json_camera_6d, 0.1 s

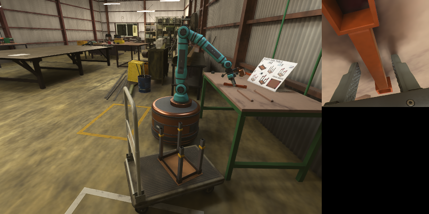R 766 -230 1718, 42 90 11, 52 -34 78, 50. Base. Camera 1214, 1 -91 -40
{"arm": {"position": [0.766, -0.230, 1.718], "rotation": [-0.746, 0.269, 0.609, 0.519, -0.340, 0.785], "gripper": 0.050}, "base": [0.000, 0.000, 0.000]}

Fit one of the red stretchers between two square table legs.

{"arm": {"position": [0.766, -0.231, 1.718], "rotation": [-0.746, 0.269, 0.610, 0.519, -0.340, 0.785], "gripper": 0.010}, "base": [0.000, 0.000, 0.000]}
